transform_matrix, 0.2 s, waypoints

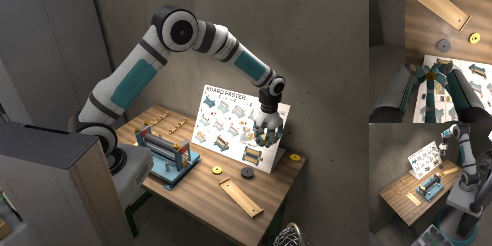R 473 -433 179, 0 -1 -100, 89 46 0, 20, tips 0 -16 146, 16 -5 147, 11 15 146, -11 15 146, -16 -5 146. Base. Camera -377 -472 841, 76 34 -56, 35 -93 -9
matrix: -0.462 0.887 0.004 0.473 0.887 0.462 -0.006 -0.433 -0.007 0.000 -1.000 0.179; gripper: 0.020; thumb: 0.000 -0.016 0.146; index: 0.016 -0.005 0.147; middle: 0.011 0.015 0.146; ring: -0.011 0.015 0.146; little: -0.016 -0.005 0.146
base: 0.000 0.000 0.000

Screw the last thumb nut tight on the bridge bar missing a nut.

matrix: -0.743 0.669 0.000 0.464 0.669 0.743 0.003 -0.378 0.002 0.002 -1.000 0.190; gripper: 0.005; thumb: 0.000 -0.003 0.139; index: -0.002 0.001 0.135; middle: 0.000 0.000 0.136; ring: 0.000 -0.001 0.136; little: 0.001 0.000 0.136
